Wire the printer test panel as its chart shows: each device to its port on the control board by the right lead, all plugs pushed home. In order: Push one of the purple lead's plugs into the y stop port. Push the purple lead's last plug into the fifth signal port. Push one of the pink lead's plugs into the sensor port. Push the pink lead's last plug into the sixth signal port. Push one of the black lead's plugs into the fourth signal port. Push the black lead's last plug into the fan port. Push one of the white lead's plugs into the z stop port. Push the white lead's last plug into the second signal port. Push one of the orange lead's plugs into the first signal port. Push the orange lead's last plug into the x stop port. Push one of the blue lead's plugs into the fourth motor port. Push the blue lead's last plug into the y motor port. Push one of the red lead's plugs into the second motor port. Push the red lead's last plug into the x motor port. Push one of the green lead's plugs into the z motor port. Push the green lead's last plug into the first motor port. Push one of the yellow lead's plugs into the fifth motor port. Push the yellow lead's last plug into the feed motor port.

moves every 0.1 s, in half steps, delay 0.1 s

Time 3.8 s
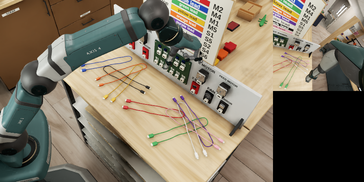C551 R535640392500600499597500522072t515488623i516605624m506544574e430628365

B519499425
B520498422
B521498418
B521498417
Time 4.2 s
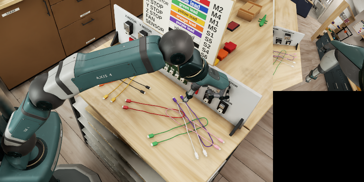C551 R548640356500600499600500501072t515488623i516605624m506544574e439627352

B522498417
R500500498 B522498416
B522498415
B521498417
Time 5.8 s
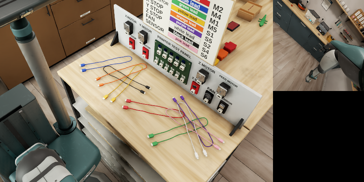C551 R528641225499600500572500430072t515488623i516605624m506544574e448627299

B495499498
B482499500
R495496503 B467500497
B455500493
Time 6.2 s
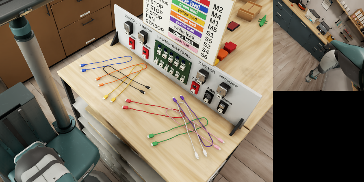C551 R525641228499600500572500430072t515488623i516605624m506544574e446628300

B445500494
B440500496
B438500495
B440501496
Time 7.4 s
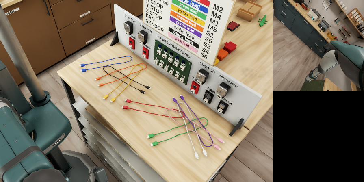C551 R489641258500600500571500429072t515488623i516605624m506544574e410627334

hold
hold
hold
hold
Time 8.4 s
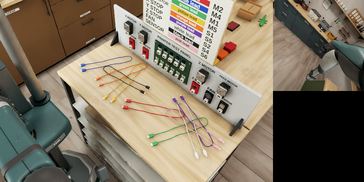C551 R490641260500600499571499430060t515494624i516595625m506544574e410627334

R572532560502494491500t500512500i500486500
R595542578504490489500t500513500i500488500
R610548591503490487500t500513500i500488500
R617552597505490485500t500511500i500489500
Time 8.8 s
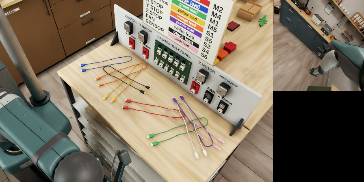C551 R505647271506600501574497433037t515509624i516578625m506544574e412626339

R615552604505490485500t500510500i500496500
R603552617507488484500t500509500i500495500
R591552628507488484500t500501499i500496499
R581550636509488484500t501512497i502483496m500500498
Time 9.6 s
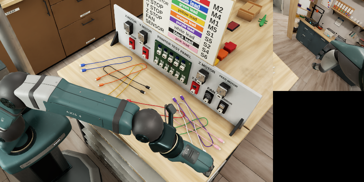C551 R543669321524596514583487445008t516529623i516560623m507544573e420626353

R541550653514488487500t499493502i498509502m500500502
R526548656514488487500
R514548659514488489500i499508502
R508548660514486491500t500498501i500503501
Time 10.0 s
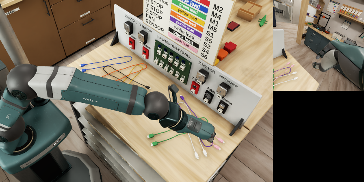C551 R552679352530592525586485451010t515529624i515564625m507544574e422626361

R506548658514486491500
R498548658516486490500
R487548658517486492500
R470546654517486492500
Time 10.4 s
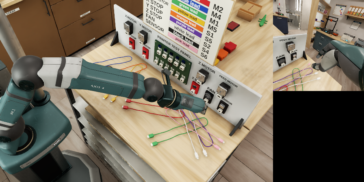C551 R553689385533587537589483458014t515527625i515567626m507544575e423627370

R453544651519486494500
R445542651519486494500
R442542650520484496500
R440542648518484496500
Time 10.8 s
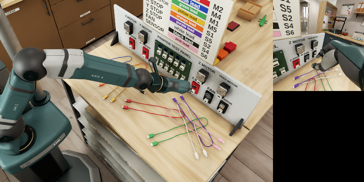C551 R544698416533580551592484465014t515527625i515567626m507544575e421626378

R431540644520484498500
R415538635520484498500
R400536626520484498500
R391534620520482500500
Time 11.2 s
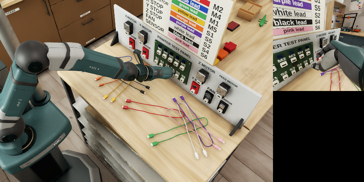C551 R529707446528571565596486474014t515527625i515567626m507544575e420627386

R388532616521482502500
R386532615521482504500
R380532608521480504500
R367530594519480504500
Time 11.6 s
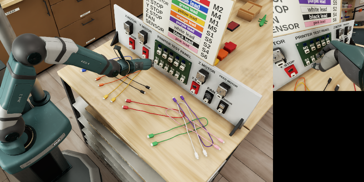C551 R506713469519561577598490484014t515527625i515567626m507544575e415627394

R358526580520480506500
R353522569522480507500
R360520561520480508500
R378518553518482506500
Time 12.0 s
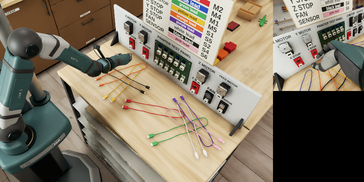C551 R481718484507551586600494496013t515527625i515567626m507544575e409627401

R400514546514484507500
R428510534510488506500
R452506523505492503500
R474502512502496502500
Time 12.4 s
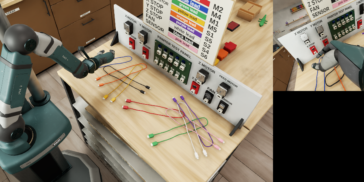C551 R456721494493540591600499508013t515527625i515567626m507544575e405628406

hold
hold
hold
R505498495492498493500
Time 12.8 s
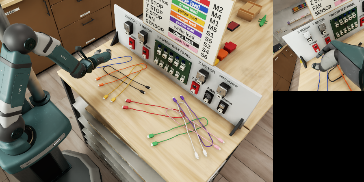C551 R453722496491539592600500509013t515527625i515567626m507544575e404628407

R511492485484496485500
R519486475472494475500
R526480468462490467500
R533478464455486463500
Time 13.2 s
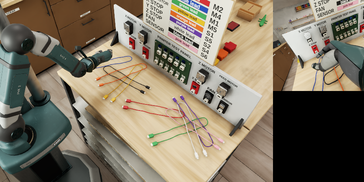C551 R455721493493550586599491513013t515527625i515567626m507544575e403626403

R537478465451484462500
R538478467451482462500
R538478469451478462500
R538480469449476464500
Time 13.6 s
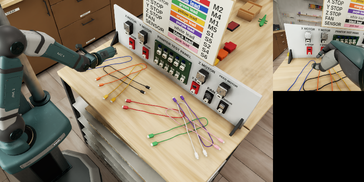C551 R462718486501573568592473527013t515527625i515567626m507544575e400621395

R538480469450474466500
R538482469450474468500
R539482471450472468500
R539484471448468468500
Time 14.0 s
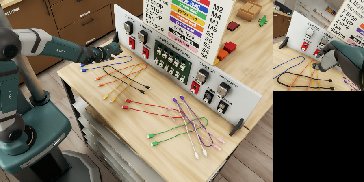C551 R470714479514591540577465554013t515527625i515567626m507544575e398619390

R538486469449466470500
R540486469451466472500
R541486471453466473500
R539490473456466477500
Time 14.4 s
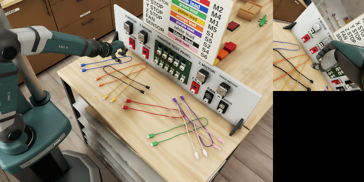C551 R479711472530595510554474580013t515527625i515567626m507544575e399619389

R538492475459468480500
R529494481468474484500
R520496488479482490500
R510498492490492494500
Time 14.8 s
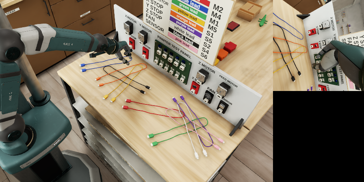C551 R488709466546588490528496596013t515527625i515567626m507544575e402620390

R503500495498498498500
hold
R500500500
R502500500
R510500490505508503500
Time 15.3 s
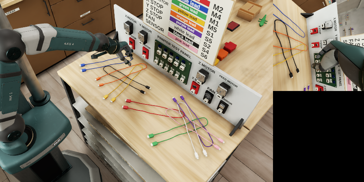C551 R489709465549587488524500597013t515527625i515567626m507544575e402620390

R520502479510518508500
R533504464517532513500
R547506451524544517500
R560508436531554522500
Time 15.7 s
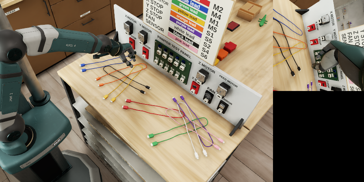C551 R492709462544589488533496594013t515527625i515567626m507544575e404620389

R572512427538562523500
R577514422540566522500
R579516421542566522500
R581516419543566519500
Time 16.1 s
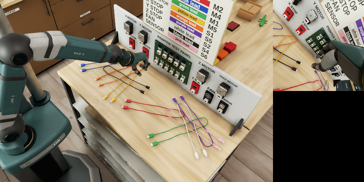C551 R506712448523597498574484566013t515527625i515567626m507544575e409622387

R580518417543566517500
R578518418544564515500
R576518418546562513500
R578520418546562513500
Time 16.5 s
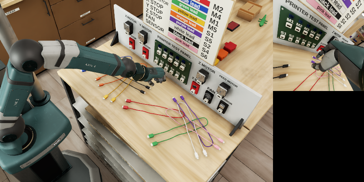C551 R522716433513597521597483519013t515527625i515567626m507544575e418625384

R577522420545560511500
R569520432541552508500
R557516443532542505500
R542512458523530503500
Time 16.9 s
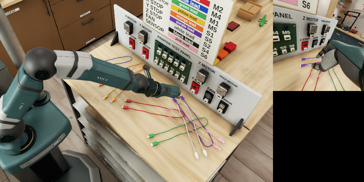C551 R538720420518587545596493473013t515527625i515567626m507544575e427631381

R527508472515518503500
R513504485506510501500
R505500493
hold
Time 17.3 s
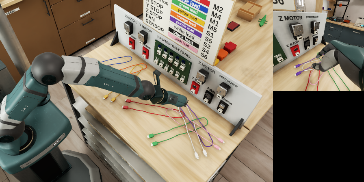C551 R544721414523582552591500459013t515527625i515567626m507544575e431634379

R500500498500500500500
hold
R499504504492492500500
R501508512484484499500
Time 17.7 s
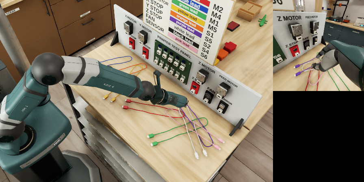C551 R545721414524582552591500458013t515527625i515567626m507544575e432634379

R501514522474472502500
R501520531464462504500
R502522536458454503500
R507522541457450501500
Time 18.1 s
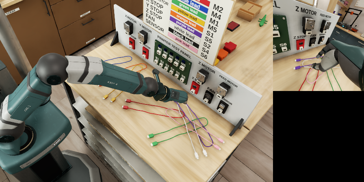C551 R544725418513592537598494481013t515527625i515567626m507544575e434636381

R508526545457448501500
R508532545457446501500
R509534543461448500500
R510534539467456501500
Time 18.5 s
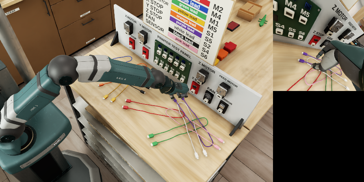C551 R546732426503600509598495521013t515527625i515567626m507544575e439643387

R506528529478468501500
R504520520485478499500
hold
hold
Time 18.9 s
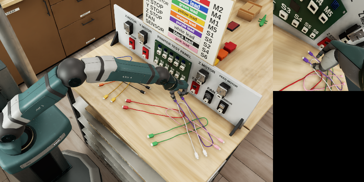C551 R547737431503600495591500541013t515527625i515567626m507544575e444650391

R500500500500500500500
hold
hold
R495510507500498500500
R493524514
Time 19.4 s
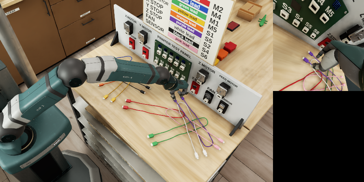C551 R547737431503600494591500542013t515527625i515567626m507544575e444651391

R492534518500498500500
R491534516500498500500
R494530511500498500500
R497526505
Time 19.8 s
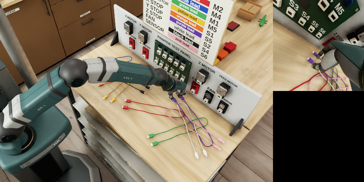C551 R546743434503600494590500544013t515527625i515567626m507544575e445653393

R498522502
R500518500
R500512500
hold
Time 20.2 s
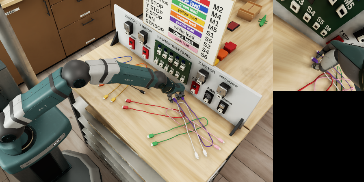C551 R545748435503600494590500544013t515527625i515566625m507544575e446655394

Rt500506500i500495500
hold
Rt500507500i500495500
Rt501506500i501493500
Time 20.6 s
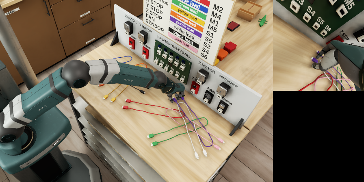C551 R545748435503600494590500544010t515530625i515564626m507544575e446655394

Rt500506500i501493500
Rt500506499i501492499
Rt500506500i501491499
Rt500502499i501494498
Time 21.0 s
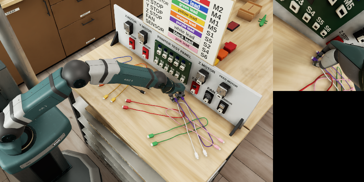C551 R546748435504600494590499544002t515536625i515561627m506544575e446655394

Rt501505498i502491497m500500499
Rt501509496i502487495m500500497
Rt501512496i502486496
Ri502487496m500500497
